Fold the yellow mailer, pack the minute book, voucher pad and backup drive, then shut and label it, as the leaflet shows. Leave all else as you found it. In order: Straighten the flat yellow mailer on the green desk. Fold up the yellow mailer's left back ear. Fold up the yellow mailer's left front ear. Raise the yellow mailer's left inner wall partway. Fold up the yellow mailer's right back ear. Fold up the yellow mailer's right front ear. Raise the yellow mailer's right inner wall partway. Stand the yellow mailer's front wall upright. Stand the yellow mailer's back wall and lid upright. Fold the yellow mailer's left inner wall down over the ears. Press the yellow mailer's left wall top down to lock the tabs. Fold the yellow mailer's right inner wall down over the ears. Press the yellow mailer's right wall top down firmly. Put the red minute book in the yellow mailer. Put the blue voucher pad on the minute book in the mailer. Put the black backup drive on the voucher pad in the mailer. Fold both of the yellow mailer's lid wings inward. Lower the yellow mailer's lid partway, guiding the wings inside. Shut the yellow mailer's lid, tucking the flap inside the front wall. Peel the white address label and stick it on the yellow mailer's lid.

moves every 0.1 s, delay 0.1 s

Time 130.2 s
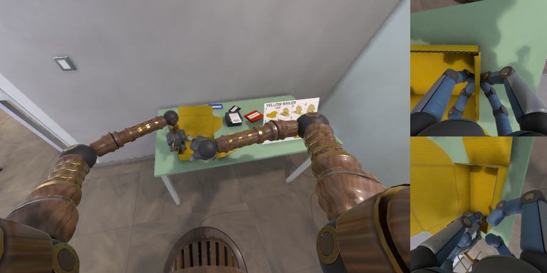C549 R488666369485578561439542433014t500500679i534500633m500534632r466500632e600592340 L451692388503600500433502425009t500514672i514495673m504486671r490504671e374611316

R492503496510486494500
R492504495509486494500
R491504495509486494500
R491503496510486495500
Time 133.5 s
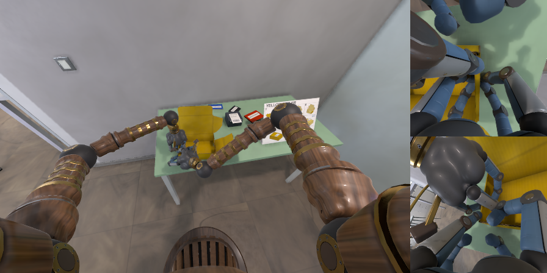C549 R454680371442546567530589465016t500498680i534500633m500534632r466500632e576587348 L451693388503600500433502425009t500514672i514495673m504486671r490504671e375611316

R501509500498500498500t500503498 Lm496521486
R500510501
R500512502498500498500t500507496
R501512501
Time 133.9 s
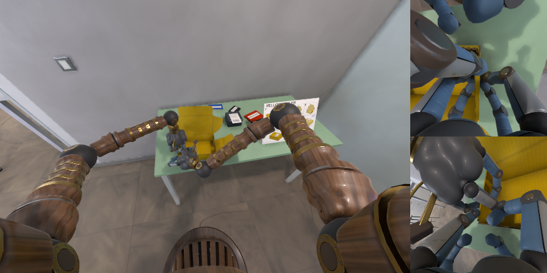C549 R454682371443548566532588464023t500491683i534500633m500534632r466500632e575587349 L451693388503600500433502425009t500514672i514495673m504485671r490504671e375611316

R503511501t500514493
R504510501498501498500t500517491
R505508501t500520490
Rt500522488
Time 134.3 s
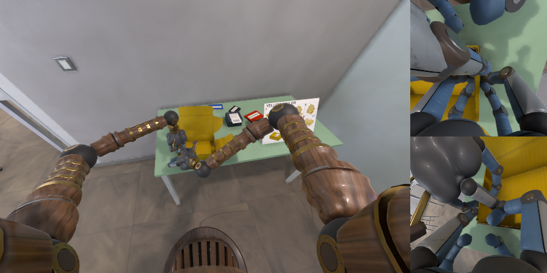C549 R453684371443550565533587463027t500487684i534500633m500534632r466500632e574588349 L452693388503600500433502425009t500514672i514495673m504485671r490504671e375611316

Rt500520489 Lt500486491
Rt500511493 Li474504480r522494484
Rt500508495
R502497499
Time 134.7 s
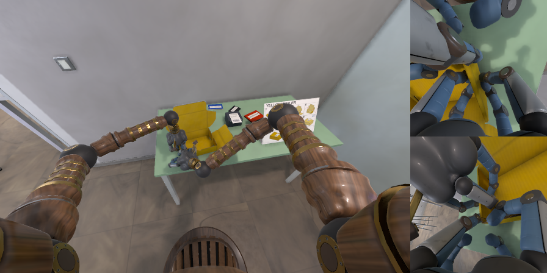C549 R454685371444551565534586462009t500506675i534500633m500534632r466500632e574588349 L452693388503600500434502425008t500514672i513493672m501486671r489506671e375611316

R502493499t500504498 Li475505481
R503490500t500502499
R503489500
R502488500 Li475506481
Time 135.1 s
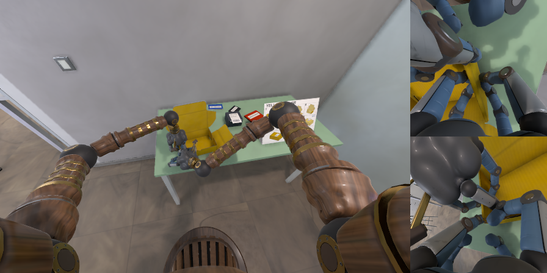C549 R454683371444551565534586461006t500509674i534500633m500534632r466500632e574586349 L452693388503600500434502425008t500514672i513493672m501486671r489506671e375611316

R502488500t500499501 Lm500520486
R502490500t500497502
R501492499t500497502
R500495499t500493504
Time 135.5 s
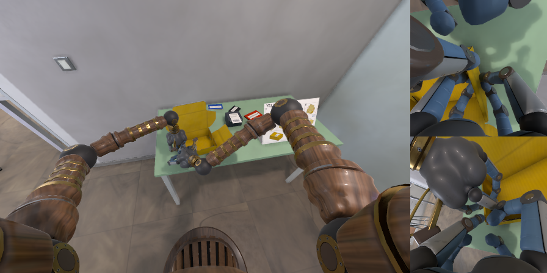C549 R455679371444551565533586461008t500507675i534500633m500534632r466500632e575583349 L452693388503600500434502425008t500514672i513494672m501486670r489506671e375611316

hold
Li475506481
Rt500498501
R501499499500501501500
R503499500501505501500
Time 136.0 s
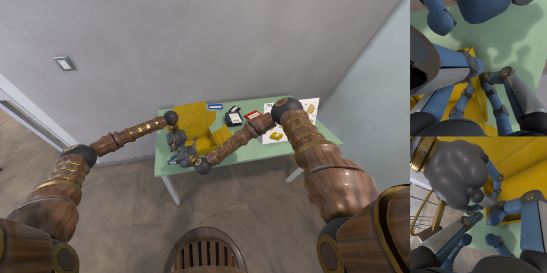C549 R454678371444551565533586461014t500501679i534500633m500534632r466500632e575582349 L452693388503600500434502425008t500514672i513494672m501486670r489506671e375611316

R504500501502509501500 Li475507481m500520486
R505501502503511502500
R506502503503512502500
R504503501502508501500e491512499
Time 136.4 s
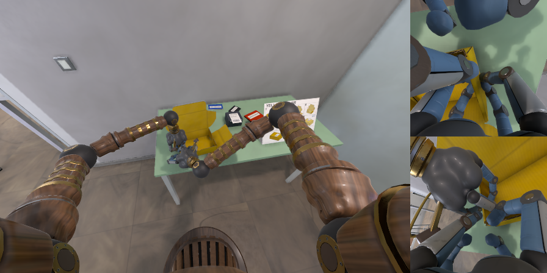C549 R456678372451549572527587460015t500500679i534500633m500534632r466500632e574587349 L452693388503600500434502425008t500514672i513494672m501486670r489506671e375611316

R502505499e494507499
R501505499e498505499
R502505498e499504499 Lm501520486
R502505498
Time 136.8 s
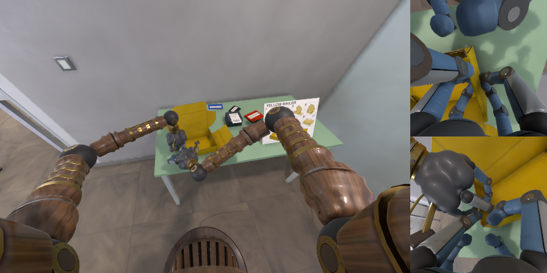C549 R457680373456547576524588460016t500499679i534500633m500534632r466500632e572591348 L452692388503600500434502425008t500514672i513494672m501486670r489506671e375611316

R501506498t500503498
R501506499t500505497 Li475508481
R501507499t500507496
hold
